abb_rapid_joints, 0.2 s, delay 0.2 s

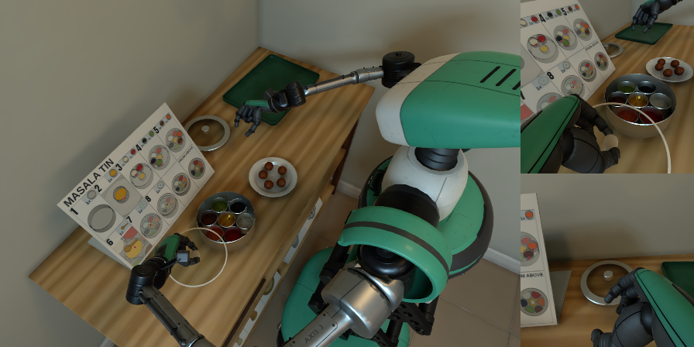R joints 61 58 -72 108 39 -42 96, 568 -141 135, 21 59 -78, 94 -34 -1, 25, tips 15 19 124, 15 75 125, 6 43 74, -10 40 66, -21 39 59. L joints 77 74 -90 86 136 -59 -39, 450 299 115, -34 -39 -86, -75 66 0, 7, tips 15 -30 124, 15 -61 125, 7 -44 66, -9 -40 58, -21 -39 53. Torso joints 300. Base. Camera 111 535 999, 29 -51 -81, -87 -50 0
T_ROB_R: MoveAbsJ [61.2,58.3,-71.6,107.8,39.1,-42.2,96.2], vmax, fine, tool0;
T_ROB_R: g_MoveTo 25.4;
T_ROB_R: Set_thumb [14.8,18.6,123.9];
T_ROB_R: Set_index [15.3,74.5,125.2];
T_ROB_R: Set_middle [6.1,43.5,74.1];
T_ROB_R: Set_ring [-9.8,40.1,65.7];
T_ROB_R: Set_little [-21.3,39.0,59.3];
T_ROB_L: MoveAbsJ [77.3,74.2,-90.3,86.5,135.6,-59.1,-39.0], vmax, fine, tool0;
T_ROB_L: g_MoveTo 7.3;
T_ROB_L: Set_thumb [14.7,-30.1,124.2];
T_ROB_L: Set_index [15.4,-61.1,125.2];
T_ROB_L: Set_middle [6.6,-43.8,65.7];
T_ROB_L: Set_ring [-9.4,-39.7,58.1];
T_ROB_L: Set_little [-21.1,-39.4,52.8];
Set_torso [300.2];
Set_base [0.0,0.0,0.0];

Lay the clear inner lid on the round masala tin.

T_ROB_R: MoveAbsJ [62.2,43.2,-71.2,85.0,32.7,-41.5,99.9], vmax, fine, tool0;
T_ROB_R: g_MoveTo 28.9;
T_ROB_R: Set_thumb [14.9,16.3,124.0];
T_ROB_R: Set_index [15.3,77.0,125.3];
T_ROB_R: Set_middle [6.1,43.5,74.8];
T_ROB_R: Set_ring [-9.9,39.9,65.8];
T_ROB_R: Set_little [-21.4,39.0,59.5];
T_ROB_L: MoveAbsJ [81.8,74.6,-93.3,103.5,122.8,-41.8,-12.1], vmax, fine, tool0;
T_ROB_L: g_MoveTo 0.0;
T_ROB_L: Set_thumb [16.1,-44.6,120.1];
T_ROB_L: Set_index [17.4,-48.1,120.8];
T_ROB_L: Set_middle [6.6,-44.8,62.5];
T_ROB_L: Set_ring [-10.4,-41.5,56.5];
T_ROB_L: Set_little [-21.1,-40.5,51.7];
